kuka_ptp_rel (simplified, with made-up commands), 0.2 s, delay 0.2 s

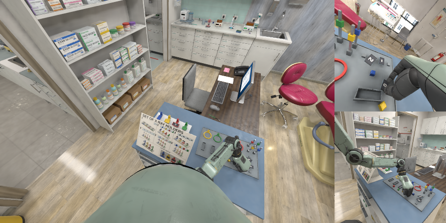R joints 47 22 63 -38 -81 90, 372 -499 28, 2 -4 -100, -68 -74 1, 2, tips 19 40 149, 22 70 151, 8 52 81, -13 49 72. Torso joints 818. Base. Camera 106 2 943, 64 2 -77, 3 -100 0

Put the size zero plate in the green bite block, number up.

PTP_REL {A1 -3.43, A2 -1.11, A3 7.31, A4 -0.14, A5 -6.34, A6 -1.74}
GRIP(0.4)
SET_middle({middle_x 0.0, middle_y 1.2, middle_z -0.9})
SET_ring({ring_x 0.0, ring_y 0.8, ring_z -1.5})
